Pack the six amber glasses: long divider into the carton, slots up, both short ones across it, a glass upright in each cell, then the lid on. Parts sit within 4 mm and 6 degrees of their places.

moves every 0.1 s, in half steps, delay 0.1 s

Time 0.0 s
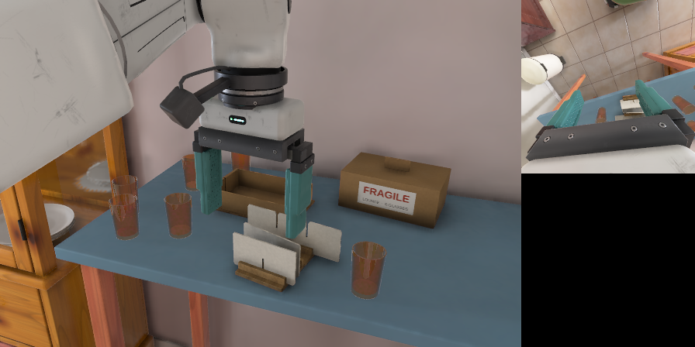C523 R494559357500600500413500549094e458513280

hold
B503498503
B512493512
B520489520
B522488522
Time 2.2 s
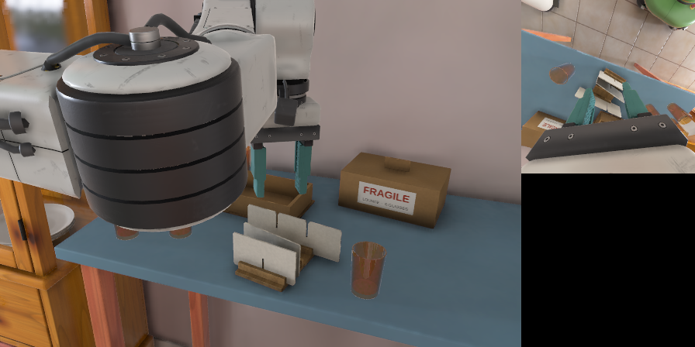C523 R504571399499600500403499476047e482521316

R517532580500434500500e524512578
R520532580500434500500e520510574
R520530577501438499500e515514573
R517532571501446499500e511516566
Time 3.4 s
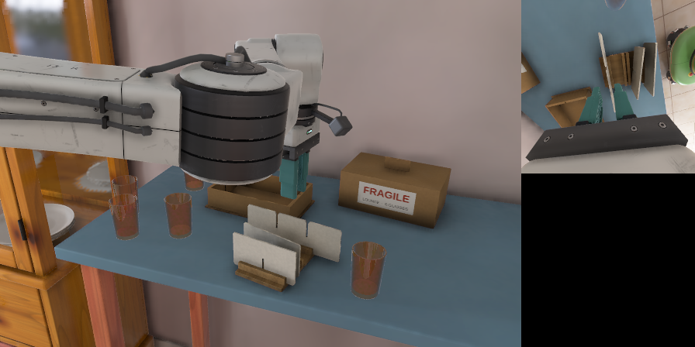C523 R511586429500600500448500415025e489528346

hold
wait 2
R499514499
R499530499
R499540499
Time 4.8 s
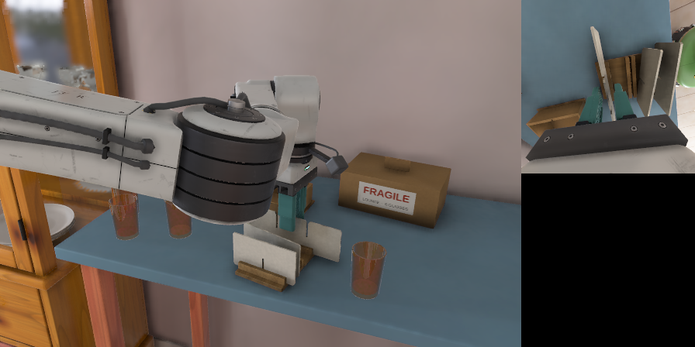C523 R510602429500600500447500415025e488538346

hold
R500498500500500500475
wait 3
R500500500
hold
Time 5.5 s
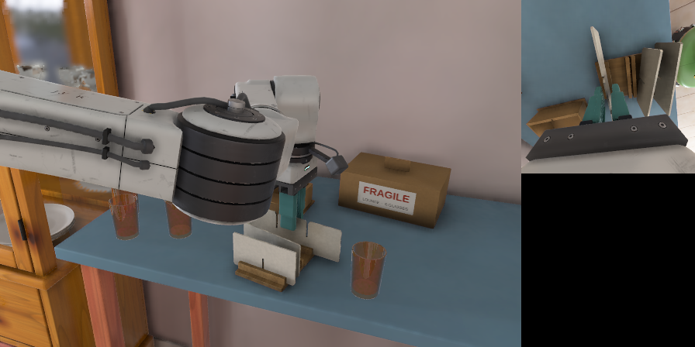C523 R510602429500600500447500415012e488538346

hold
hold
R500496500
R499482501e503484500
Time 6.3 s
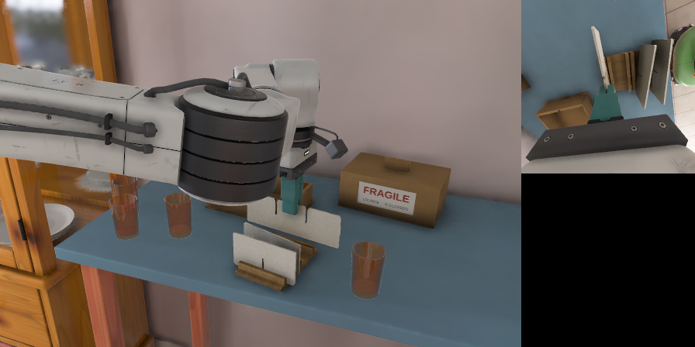C523 R510594431500600500447500415002e489533347

R475466579500496500500
R471482592500494500500
R471488595500494500500e492486590
R470494597500494500500e487490593
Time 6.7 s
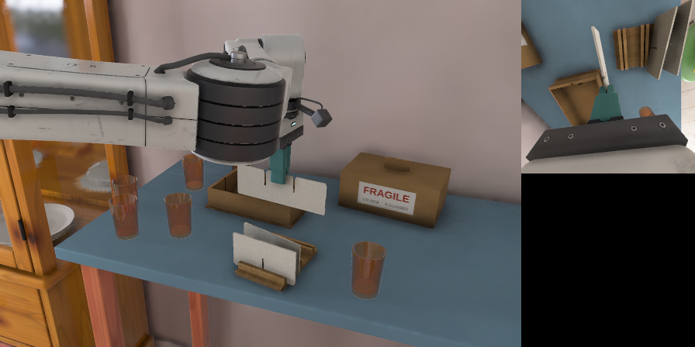C523 R505588448500600500450500413002e489530361

R471494595501494499500e482492592
R471498589501494499500e478498588
R473498584e475496582
R480506565500498500500e477498562
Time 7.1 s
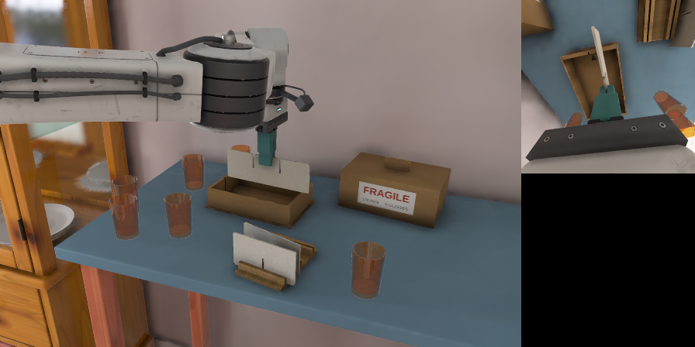C523 R498587470500600500454500411002e484527385

R487510542
R494510519
R497510506
R500508500
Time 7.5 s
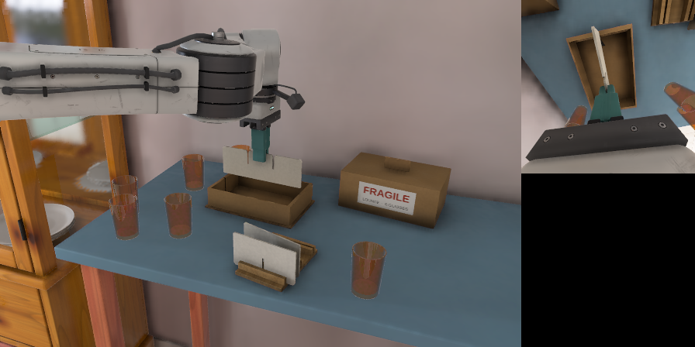C523 R496589475500600499454500411002e482528391

R500506500
hold
hold
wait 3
R501504499
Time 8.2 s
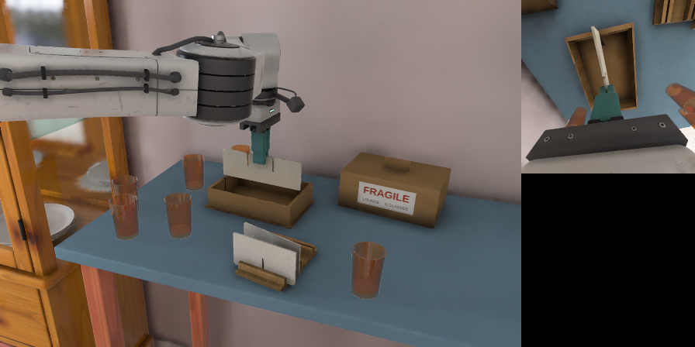C523 R496590476500600500454500411002e482529391

R501510499
R499512499
R499508499
R500508500
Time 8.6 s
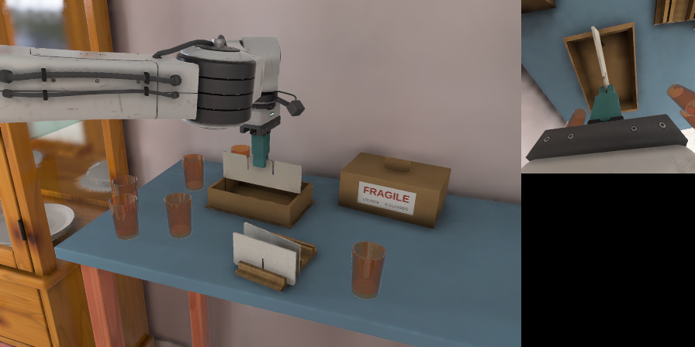C523 R496592475500600500454500411002e482530391

R500510500
R500508500
R500504500501500501500
hold
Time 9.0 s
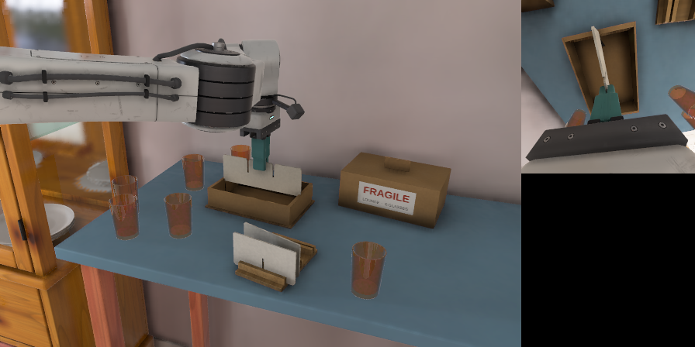C523 R496594475500600500454500411002e481531391

hold
R499514499
R499530499
R500540500
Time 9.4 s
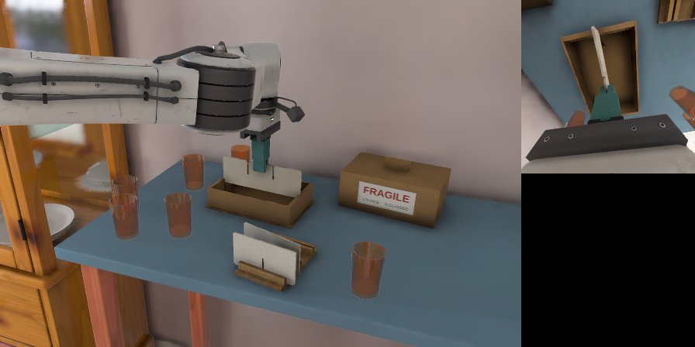C523 R496596475500600500454500411002e481532390

R500538500
R500530500
R500518500
R500508500
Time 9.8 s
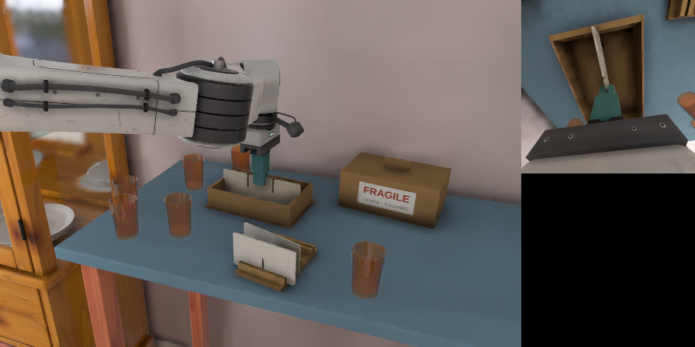C523 R496603475500600500454500411002e480536391

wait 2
R500502497500500500518
R500498497
R501480499e504480498
R501458499
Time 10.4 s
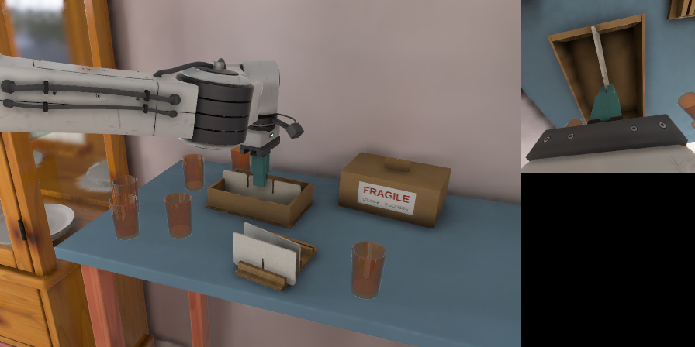C523 R496602475500600500454500411002e481535391

R500434494
R499424483
R499434459500502500500
R500460431500506500500
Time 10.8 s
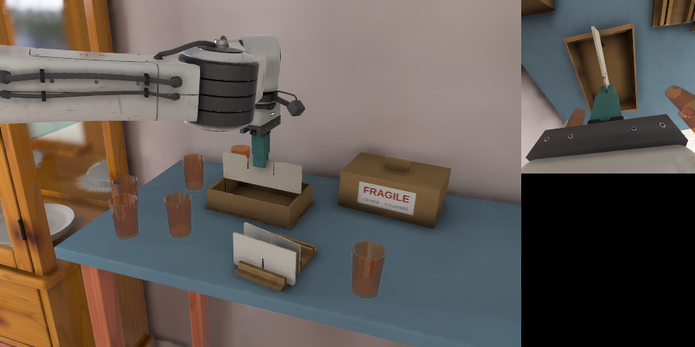C523 R496589473500600500454500411005e482530389

R502482408499508501500e529490405
R501494394499512501500
R501500388499514501500
R501502388499514501500
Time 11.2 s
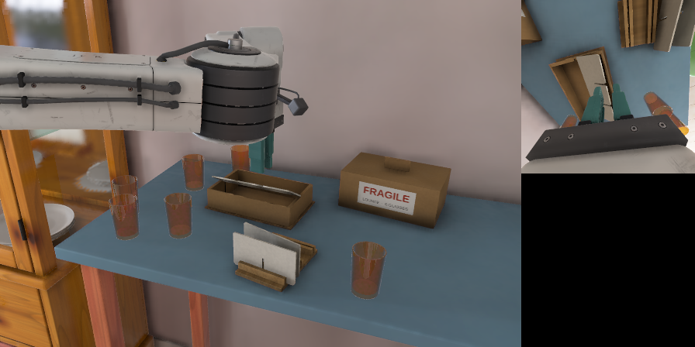C523 R497586453500600500448500415020e488528370

R501502388500514500500e505502389
R500502390500514500500
R501508394499512501500
R500518404499510501500
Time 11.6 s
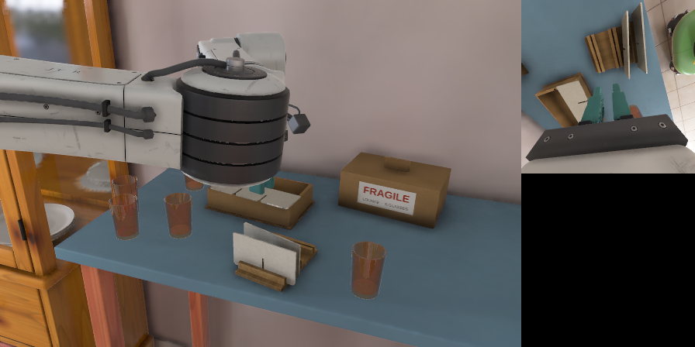C523 R497586430501600501440501420020e489529347

R499526432
R499530462
R499526486
R501516496
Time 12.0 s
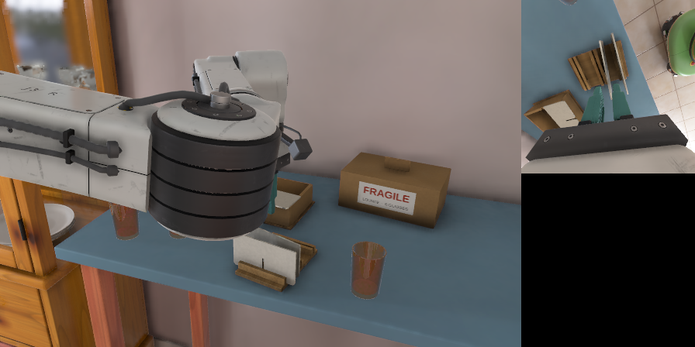C523 R496592418500600500437500422020e487533332

R501508499
R500506500
hold
hold
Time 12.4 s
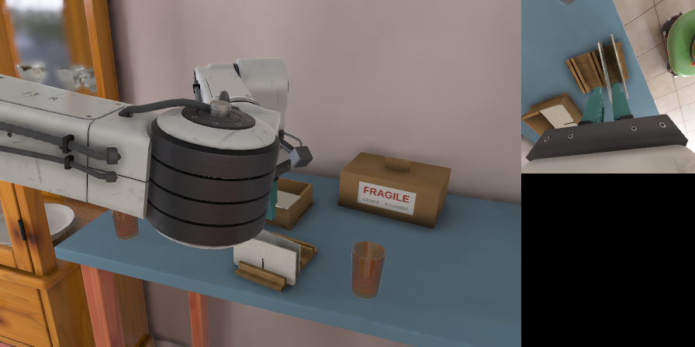C523 R497594417500600500437500422020e486535332

hold
R498500517500500500540
R498502538500500500540
R496504564500496500540e512494562
R496504580500492500540
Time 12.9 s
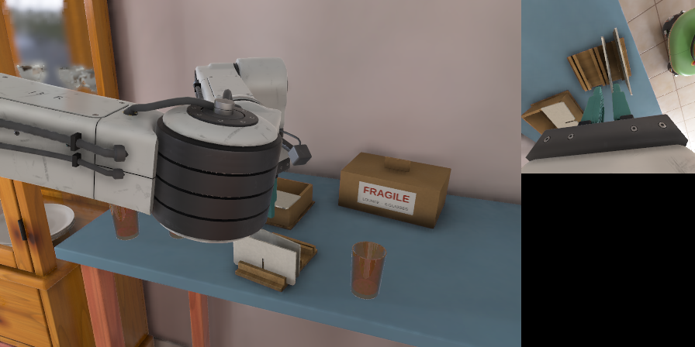C523 R496594421500600500437500422020e487535336

R494502591500490500540
R493504598500490500540
R493504601500490500540
R494504599501490499500e493498598
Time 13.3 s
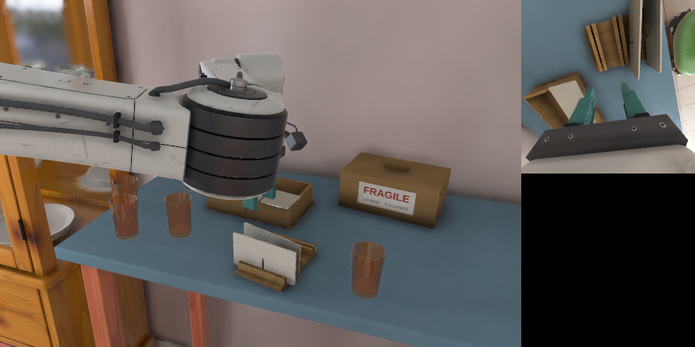C523 R496595439500600499442499418052e489534354

R494506594501490499500e488496588
R495508584501492499500e485498583
R496512564e485504562
R497512543e488504540
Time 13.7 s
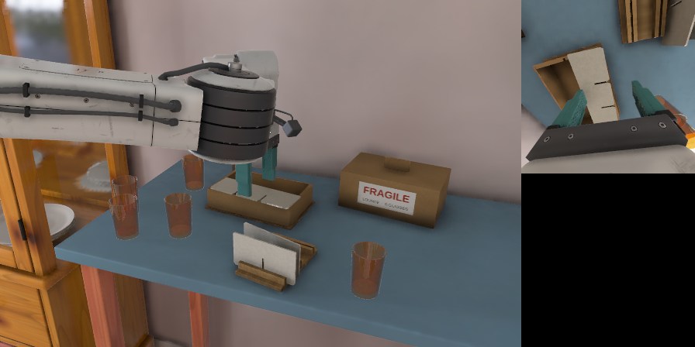C523 R494596459500600499448499415083e487534374

R498512520e494504519
R500510506
R500508500
R500506500
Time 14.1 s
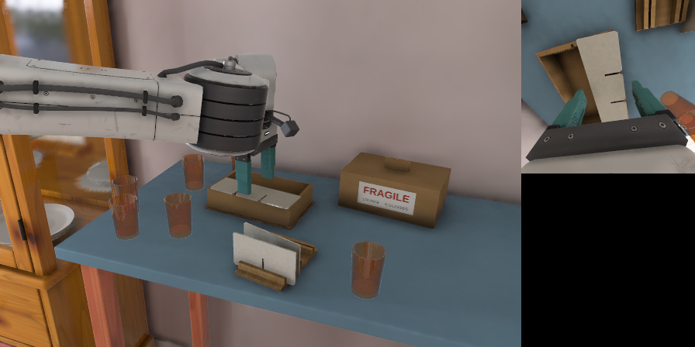C523 R494599465500600500448500414083e485535380

hold
hold
hold
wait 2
R501512499
